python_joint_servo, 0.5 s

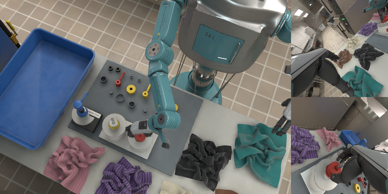R joints 77 -4 -60 37 19 -103 100, 621 -144 1068, 0 0 -100, 33 -94 0, 46, tips 14 16 124, 24 77 125, 6 78 125. L joints 85 80 -54 134 79 -89 52, 381 319 1244, 0 0 -100, -100 0 0, 96, tips 15 12 123, 21 -106 124, 4 -106 125. Torso joints 423. Base. Camera 868 -6 2198, -34 -16 -93, -43 90 0
right.servo_j([1.349, -0.073, -1.044, 0.644, 0.333, -1.803, 1.748])
right.gripper.move(0.046)
right.move_thumb(0.014, 0.016, 0.124)
right.move_index(0.024, 0.077, 0.125)
right.move_middle(0.006, 0.078, 0.125)
left.servo_j([1.491, 1.401, -0.942, 2.340, 1.387, -1.551, 0.901])
left.gripper.move(0.096)
left.move_thumb(0.015, 0.012, 0.123)
left.move_index(0.021, -0.106, 0.124)
left.move_middle(0.004, -0.106, 0.125)
torso.move(0.423)
base.move(0.000, 0.000, 0.000)

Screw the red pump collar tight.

right.servo_j([1.341, -0.022, -1.067, 0.753, 0.365, -1.823, 1.710])
right.gripper.move(0.045)
right.move_thumb(0.015, 0.018, 0.124)
right.move_index(0.024, 0.075, 0.125)
right.move_middle(0.006, 0.076, 0.125)
left.servo_j([1.492, 1.400, -0.941, 2.340, 1.387, -1.554, 0.902])
